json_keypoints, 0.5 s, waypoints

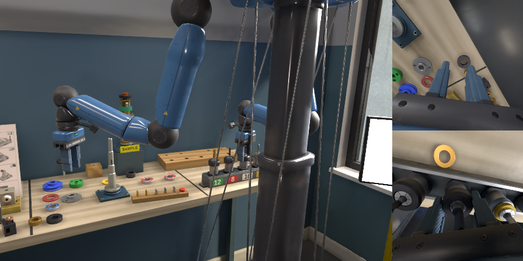R 269 -242 101, 0 0 -100, 21 -98 0, 49. L 351 490 190, 0 -1 -100, -59 81 0, 30. Base. Camera -647 768 548, 76 -61 -24, -62 -79 2
{"right": {"points": [268.9, -242.1, 221.5, 261.5, -208.5, 101.4, 275.9, -276.0, 101.5]}, "left": {"points": [351.4, 490.6, 309.9, 336.4, 510.3, 189.9, 366.2, 469.7, 190.0]}, "base": [0.0, 0.0, 0.000]}

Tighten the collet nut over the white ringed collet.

{"right": {"points": [268.3, -242.7, 221.2, 260.5, -201.6, 101.2, 275.6, -283.9, 101.2]}, "left": {"points": [351.6, 491.0, 309.7, 336.6, 510.6, 189.6, 366.4, 470.0, 189.8]}, "base": [0.0, -0.1, 0.000]}
